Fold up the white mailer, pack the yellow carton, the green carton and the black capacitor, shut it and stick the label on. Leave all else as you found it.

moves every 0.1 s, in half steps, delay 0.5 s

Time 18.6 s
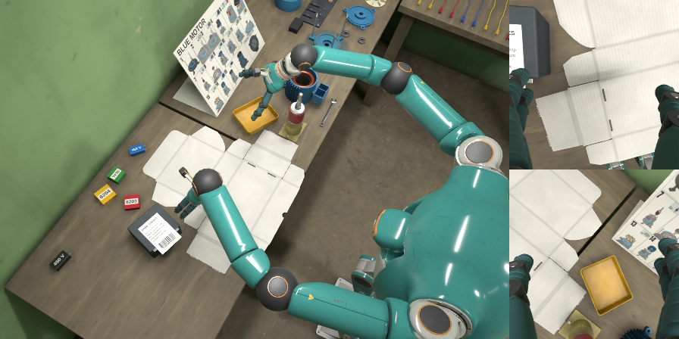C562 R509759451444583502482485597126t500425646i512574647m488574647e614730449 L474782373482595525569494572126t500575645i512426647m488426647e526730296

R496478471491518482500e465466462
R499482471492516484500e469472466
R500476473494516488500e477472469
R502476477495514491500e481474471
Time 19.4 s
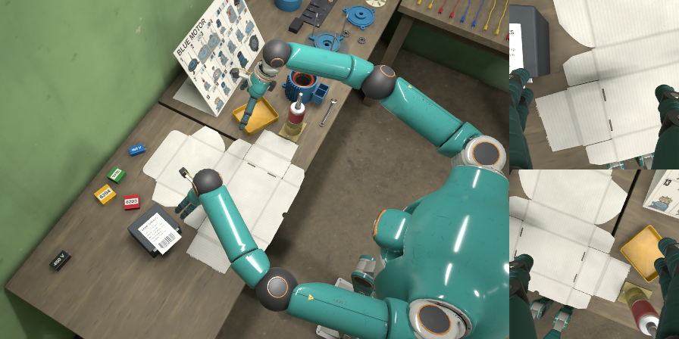C562 R506751437469595498511506599126t500425646i512574647m488574647e596716432 L474783373482595525569494573126t500575645i512426647m488426647e526730296

R502494495
R501498497499502498500
R500498500
hold
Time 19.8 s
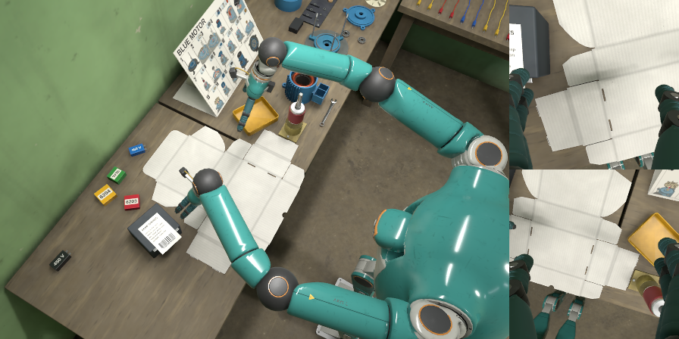C562 R506748433474596497518508598126t500425646i512574647m488574647e593712428 L474783373482595525569494573126t500575645i512426647m488426647e527730296

hold
R500556500 L500512500t500498500i500501500m500501500
R500612500 L500526500t500493503i500505502m500505502
R501640502 L500536500t500497500i500503500m500503500
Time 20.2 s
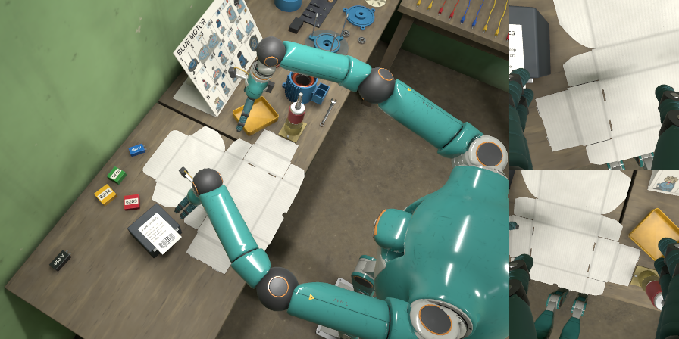C562 R507747432476597497520508598126t500425646i512574647m488574647e592711426 L474783373482595525569494572126t500575645i512426647m488426647e527730296

R500630500e514566524 L498530501t500496500i500504500m500504500
R502628499e512562514 L500528500i500503499m500503499
R502630499e508566503 L502532499t500498499i500503499m500503499
R500630500e503568492 L500530500t500497499i500504499m500504499
R500626500e500562487 L497532499t500495500i500504500m500504500
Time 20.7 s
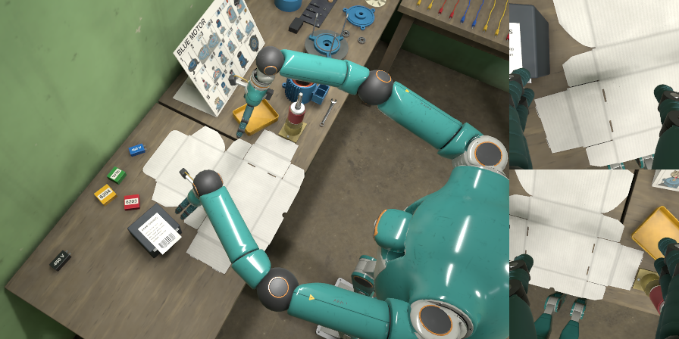C562 R507763432476597498520507598126t500425646i512574647m488574647e594723431 L474787373482595525569494573126t500572647i512428647m488428647e527732296

R500582500e501540488 L499532498t500497500i500505500m500505500
R500534500 L500530500t500494500i500505500m500505500
L501528502t500498500i500505500m500505500
R502504499 L502532499499500498500t500494500i500505500m500505500
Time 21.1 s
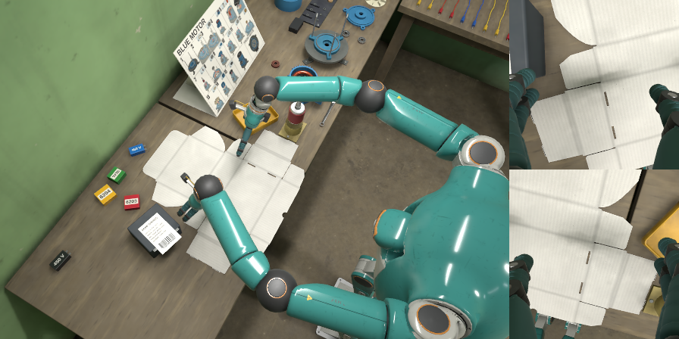C562 R507791432476597498520507598126t500425646i512574647m488574647e595737431 L474793373482595525569494572118t500568646i512433647m488433647e527736297

L500532500t500493500i500505500m500505500
L500528500t500498500i500505500m500505500
L500518500t500499499
L500506500t500499499
